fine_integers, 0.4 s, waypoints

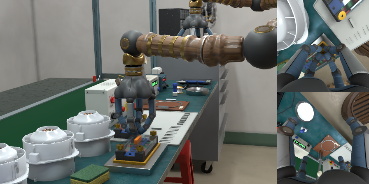R 622 -348 275, 0 0 -100, 0 100 0, 195, tips 0 -110 179, 109 0 179, 0 109 179, -109 0 179. L 671 492 76, 0 0 -100, 8 -100 0, 14, tips 0 18 178, 17 -1 178, -1 -16 178, -17 1 178. Base. Camera 272 1627 426, 32 -93 -18, -95 -32 -3
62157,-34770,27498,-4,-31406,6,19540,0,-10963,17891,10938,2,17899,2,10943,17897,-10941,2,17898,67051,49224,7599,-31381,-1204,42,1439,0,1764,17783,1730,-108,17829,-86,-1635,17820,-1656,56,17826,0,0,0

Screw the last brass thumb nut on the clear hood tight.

62129,-34809,27532,3,-31418,-5,19540,0,-10956,17894,10935,2,17900,2,10935,17900,-10935,2,17900,67034,49219,7681,-29436,11026,-3,24,0,953,17370,397,24,17121,12,-442,17162,-385,21,17145,-6,-2,-9
